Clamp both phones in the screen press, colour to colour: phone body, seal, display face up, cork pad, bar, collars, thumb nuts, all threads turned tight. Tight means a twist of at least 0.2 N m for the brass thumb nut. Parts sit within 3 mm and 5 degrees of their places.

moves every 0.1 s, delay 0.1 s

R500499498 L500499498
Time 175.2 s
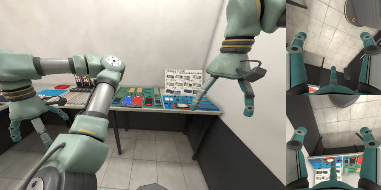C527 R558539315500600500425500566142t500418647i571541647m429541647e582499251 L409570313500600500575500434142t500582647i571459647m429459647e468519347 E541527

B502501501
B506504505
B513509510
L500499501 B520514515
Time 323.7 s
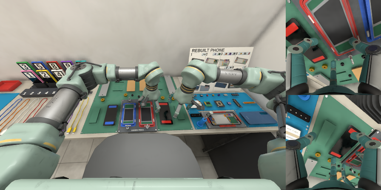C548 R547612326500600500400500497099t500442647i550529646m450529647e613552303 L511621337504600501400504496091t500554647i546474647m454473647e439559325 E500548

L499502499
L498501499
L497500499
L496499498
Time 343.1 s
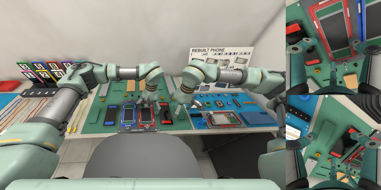C548 R547612325500600500400500497099t500442647i550529646m450529647e613552303 L508620333497600492403495476092t500554647i547473646m454472647e440558325 E500548

Lm511508499
hold
Lm510508499
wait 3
L498499496m510508499
hold
hold
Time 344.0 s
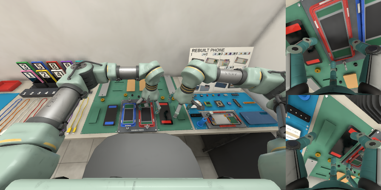C548 R547613325500600500400500497099t500442647i550529646m450529647e613552303 L508619333497600492403496476092t500554647i547473646m454473647e440558325 E500548

L498499495m510508499
hold
Lm510507499
hold
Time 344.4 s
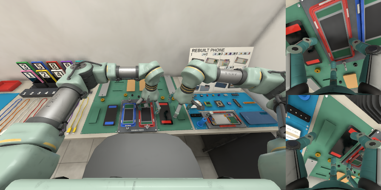C548 R549612324500600500400500497099t500442647i550529647m450529647e614551301 L509619331497600492403496476092t500554647i547473646m453473646e441557325 E500548

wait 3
L500499496
L500500496
L500501496
hold
L499501496
Lm512506499
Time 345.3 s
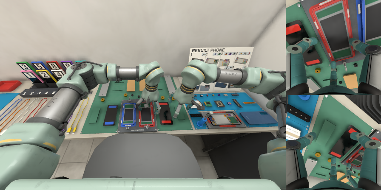C548 R547613325500600500400500497099t500442647i550529647m450529647e613552303 L508620332497600492403496476092t500554647i547473646m452474646e440558325 E500548

hold
L499500496
hold
Lm512506500
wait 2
L500499496501498500500
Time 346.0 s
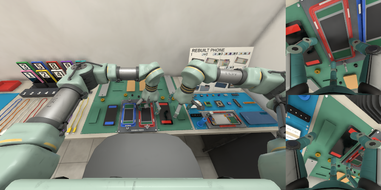C548 R549612324500600500400500497099t500442647i550529646m450529647e615551301 L509620331497600492403496476092t500554647i547473646m453473647e441557325 E500548

L500500495502497499500
L501501495503496499500
L501501494504496499500m512506499
L501501495504495499500
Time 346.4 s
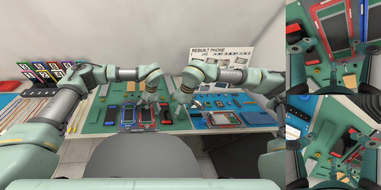C548 R549612324500600500400500497099t500442647i550529646m450529647e615551301 L510620331498600496404497472092t500554647i547473646m453473647e441558324 E500548

L501501495504496499500m513507499
L501500495502497499500
hold
Lm513507498
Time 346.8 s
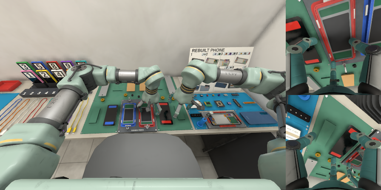C548 R549612324500600500400500497099t500442647i550529647m450529647e615551301 L510621331499600499405499469092t500554647i547473646m453473647e441559324 E500548

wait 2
L500499495501499500500
L500500495502499500500
hold
L499501495502500499500m514507499
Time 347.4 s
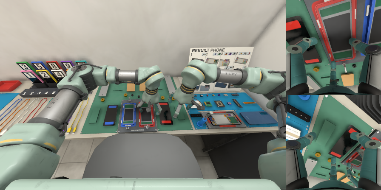C548 R549612324500600500400500497099t500442647i550529647m450529647e615551301 L510621331500600501405500468092t500554647i547473646m453473646e441559324 E500548

L499501495502500499500
L499501495502500499500m514508499
hold
Lt500501500
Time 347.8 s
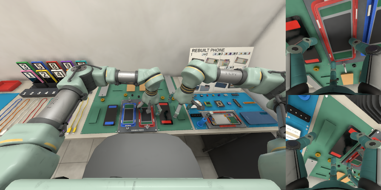C548 R549612324500600500400500497099t500442647i550529647m450529647e615551301 L510621331500600503405501467092t500554647i547473646m453472646e440559324 E500548

hold
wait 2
Lm494496499
hold
Lm494496499
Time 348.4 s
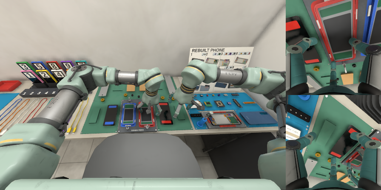C548 R549612324500600500400500497099t500442647i550529646m450529647e615551301 L510621330500600503405501468095t500554646i547473646m449471646e440560324 E500548

Lm494496499
Lm497499500
Lt500499500m499500501
Lt500499500
